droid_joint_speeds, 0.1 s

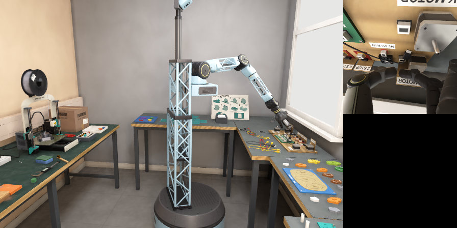R joints -28 79 -31 81 -15 -2 -27, 925 19 56, 53 -28 -80, 37 93 -8, 4, tips 0 -20 158, 30 122 159, 0 8 156, -30 122 160. Torso joints 738. Base. Camera -505 -1774 635, 19 96 -21, 98 -19 0

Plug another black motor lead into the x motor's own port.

[0.00, 0.00, 0.00, 0.00, 0.00, 0.00, 0.00, 0.86, 0.000, 0.000, 0.000, 0.000, 0.000, 0.000, 0.000, 0.015, -0.001, 0.000, 0.000, 0.000, 0.000, 0.000, 0.000, 0.00]
